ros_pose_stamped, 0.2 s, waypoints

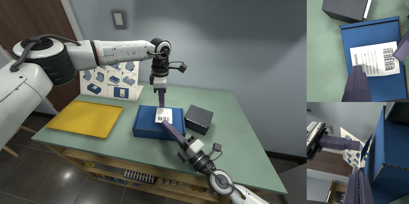R 455 14 921, 70 72 6, 7 1 -100, 0. L 554 42 942, 0 -8 -100, -100 -5 0, 0. Base. Head 10 42. Camera 152 14 1319, 73 13 -67, 17 -98 0
right_pose: {position: {x: 0.4547, y: 0.0145, z: 0.9208}, orientation: {x: -0.641, y: 0.244, z: -0.289, w: 0.668}}
right_gripper: {position: 0.0001}
left_pose: {position: {x: 0.5535, y: 0.0416, z: 0.9423}, orientation: {x: 0.723, y: -0.690, z: 0.029, w: 0.028}}
left_gripper: {position: 0.0000}
base: {forward: 0.0000, left: 0.0000, turn_left: 0.000}
head: {pan: 0.174, tilt: 0.735}

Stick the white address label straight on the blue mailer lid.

right_pose: {position: {x: 0.4524, y: 0.0141, z: 0.9106}, orientation: {x: -0.656, y: 0.274, z: -0.260, w: 0.653}}
right_gripper: {position: 0.0000}
left_pose: {position: {x: 0.5542, y: 0.0324, z: 0.9249}, orientation: {x: 0.726, y: -0.687, z: 0.011, w: 0.009}}
base: {forward: -0.0001, left: -0.0001, turn_left: 0.000}
